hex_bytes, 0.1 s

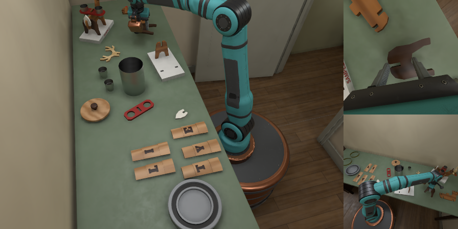R -177 830 1301, 3 98 21, 99 0 -17, 60. Camera 894, 0 78 62, 100 0 0

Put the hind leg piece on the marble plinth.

7FE8007BA8008008008A2
